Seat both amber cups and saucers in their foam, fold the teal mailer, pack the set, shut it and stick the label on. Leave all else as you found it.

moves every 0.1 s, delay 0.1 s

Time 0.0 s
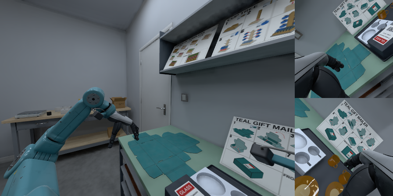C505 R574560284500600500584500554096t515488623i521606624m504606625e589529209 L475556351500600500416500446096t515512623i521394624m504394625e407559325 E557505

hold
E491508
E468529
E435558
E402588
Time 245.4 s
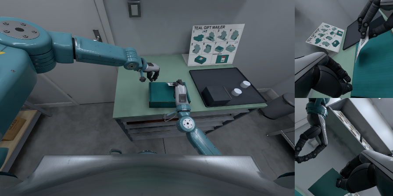C556 R538604340501544590501410544000t516542624i521554625m505553625e580608227 L508608357506599509419510442002t515462624i521444626m504445626e427534307 E500556

Le491520498
Le493521498
Le493521497
Le495521497
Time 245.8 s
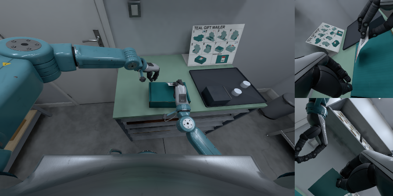C556 R538604340501544590501410544000t516542624i521554625m505553625e580608227 L508608357506599509419510442002t515462624i521444626m504445626e423542306 E500556

Le496521496
Le497520496
Le499520496
Le499521495
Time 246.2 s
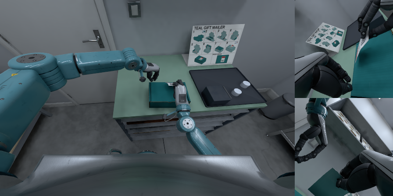C556 R538604341501544590501410544000t516542624i521554625m505553625e580608227 L508608357506599509419510442002t515462624i521444626m504445626e422551305 E500556

L501500501t500499500i500503499m500502499e501520495
R499503500 L512501504500501501500t500496500i500505499m500505499e515513500
R499506500 L525501508500502502500i500505500m500505500
R500511500 L523501507499502502500t500499500i500501500m500501500
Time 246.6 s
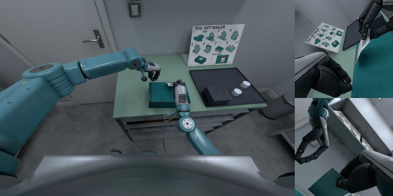C556 R538605341501544590501410544000t516542624i521554625m505553625e580608227 L513608358505600508418509443000t515460624i521448626m504448625e428556304 E500556

R500515499 L511500503t501488496i499508497m500503498
R499516497 L504500500t503477490i498517492m501508496
R499514496499500499500 L505501499t504468485i498520490m501510495
R501511496498500500500 L513504498t503480492i498510495m500505498
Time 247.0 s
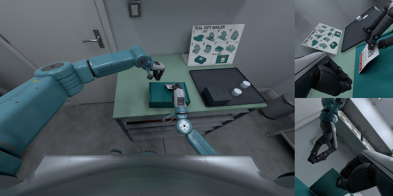C556 R538611340501544590500410544000t516542624i521554625m505553625e580608227 L516608359504600508418508444000t514456623i524455624m505451624e433556305 E500556

R501508497498500500500 L519505497t502492497i497500499m499502499
R500507497498500500500 L521505497t501500500i499497501m499500501
R500506497498500500500 L521505497t501501500i500499500
R500506497497500500500e502500499 L521506497
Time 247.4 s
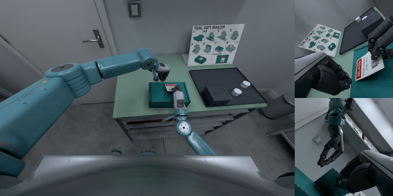C556 R538614338501546589501411546000t516542624i521554625m505553625e580608226 L524610358504600507418508444000t513455623i522450625m503449626e440557305 E500556

R500506498497500500500 L521506497i501501500
R500506498496500500500 L520508498
R500506498495500500500 L519511499
R500506498495500500500 L517514499
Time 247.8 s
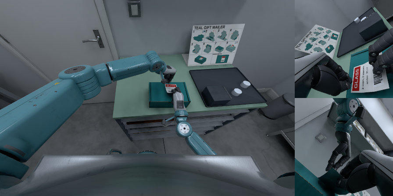C556 R538617337502552586501414552000t516542624i521554625m505553625e580608225 L533614357504600507418508444000t513456623i523450626m503449626e449559304 E500556

R500505499495500500500 L516515498t500501500i500499500m500499500
R500504499496500500500 L511514499
L505514499501500500500
L501515499t501499499i500498500m500501500
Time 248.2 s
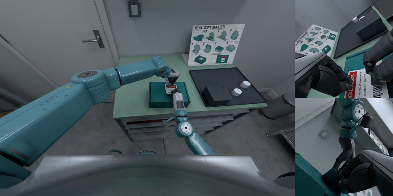C556 R538619337502556583501417556000t516542624i521554625m505553625e579608224 L537620356504600508418508444000t512457623i522452625m503449626e455562301 E500556

Rt501508497m500497499 L500514499
L499511498t502495498i500500499m500502499
R500500501 Lt504482493i499508496m501506497
L499511499t506470486i498516491m501510495
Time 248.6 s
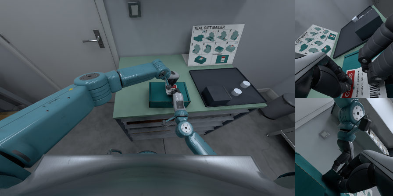C556 R538619337502556583500417556000t515542624i521553625m504553625e580608224 L538621357505599509418509444000t512457622i522454624m503450625e456563301 E500556

Lt507468484i497516490m502511494
hold
Li499515491
hold
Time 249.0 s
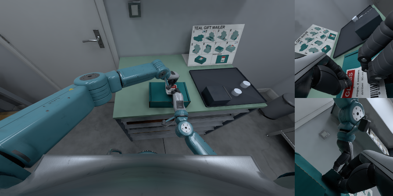C556 R538618337502556583501417556000t515542624i521553625m504553625e580608224 L538621357505599510418509444000t513451621i521455623m506449624e456563301 E500556

Li498516491
hold
R501500501
hold
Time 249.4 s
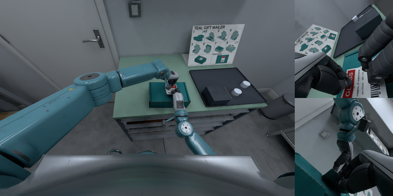C556 R538618337502556583501417556000t515542624i521553625m504553625e580608224 L538621357505599510418509444000t514451621i521455623m506449624e456563301 E500556

hold
R501500501t501505498i500497499m500498499
R501499500t500501500i500499500m500499500
R501499498t500499500i500501500m500501500
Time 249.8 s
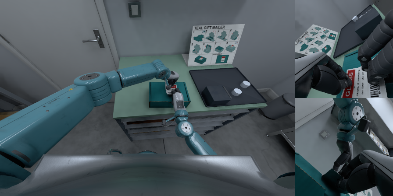C556 R538618337502556583500417556000t516542624i521554625m504553625e580608224 L538621357505599510418509444000t514451621i521455623m506449624e456563301 E500556

R501500495t500499500i500502500m500502500
R501500493t500498500i500503500m500503500
R501499490t500498500i500503500m500503500
R500498486t499493499i500506500m500506500
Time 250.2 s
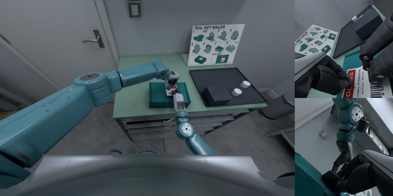C556 R538618335502556583501417556003t516538625i521556625m504556625e580608222 L538621356505599509418509444000t514451621i521456623m507449624e456563301 E500556

R499498482t499492499
R499498478t499493498
R499498477t499495499
R500499487t499499500
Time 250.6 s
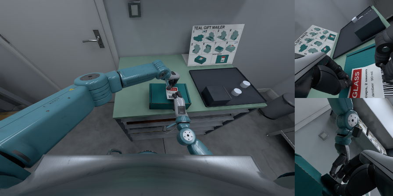C556 R538617326501556583501417556016t515530624i521561625m504561625e582606216 L539621356505599509418510444000t514451621i521456623m507449624e456563301 E500556

Rt500502501
hold
hold
hold
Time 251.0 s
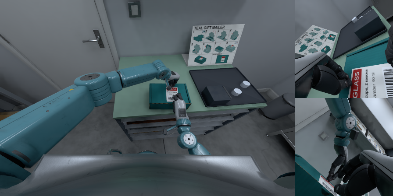C556 R538617325502556583501417556014t515532624i521561625m504561625e582605215 L539621356505599509418510444000t514451621i521456623m507449624e456563301 E500556

hold
R500501502 Lt505480490i499511494m498509496
Lt504487494i500506497m497506498
Lt503495498i501501500m497503500
Lt503503500i503496502m499500501
Lt501505500i501495502m500499502
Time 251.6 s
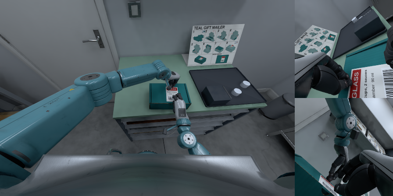C556 R538617325502556583501417556014t515532624i521561625m504561625e582605215 L539621356505599509418510444000t513451621i523456623m503450624e456563301 E500556

Li501495502
R507494501 L496506500t503490496i500503499m500503500
R519481499 L496497498t505478490i499511495m501508497
R531476501497497500500t500498500i500502500m500502500 L496493495t506473486i497515492m501510495e492493504
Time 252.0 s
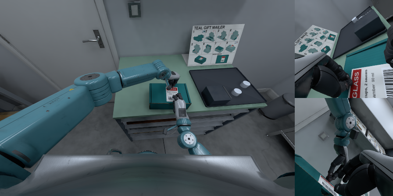C556 R540615325502556583501417556014t515532624i521561625m504561625e585604214 L538621356505599509418509444000t513452620i523455624m503449625e455563301 E500556

R536478506492491499500 L499492492i499516491m502511494
R538483511489487497500t500496500i500504500m500504500 L501496491t509474486i502516491
R539486514488485497500 L501500489
R539488515487485498500t500496500i500504500m500504500 L501501488t507481490i501511494m503509495
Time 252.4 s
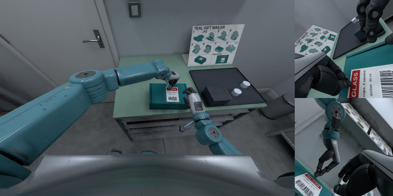C556 R554608328492565575490424565020t515530624i521564625m504564625e611590221 L538619352504600509418508444000t511450620i519456623m501449625e452562302 E500556

R539487514487485498500e562422535 L500500487t505489495i502506498m503507497
R539487514487486497500t500496500i500504500m500504500e549416533 L501501488500501500500t503496498i503501500m502504498
R539488515486486497500e534417530 L501502490t502504501i503496502m502502500
R532490512489489498500e518439520 L500506492t500506501i500494502m501501500
